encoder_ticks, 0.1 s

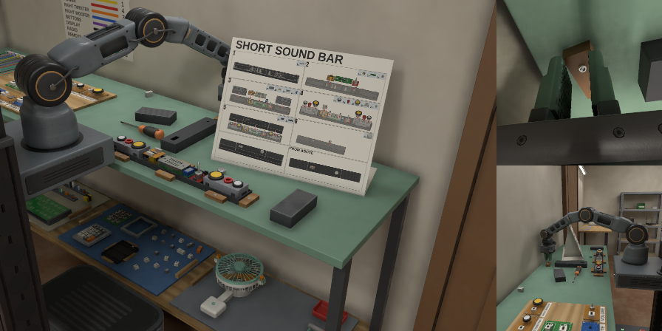R joints 14 65 55 -1 60 75, 651 -149 45, 0 -1 -100, -100 -2 0, 20. Torso joints 483. Base. Camera -635 -1152 695, 72 52 -46, 60 -80 4
2208,2788,2668,2042,2736,2905,20,483,0,0,2048

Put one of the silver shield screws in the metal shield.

2211,2801,2667,2042,2723,2902,20,483,0,0,2048
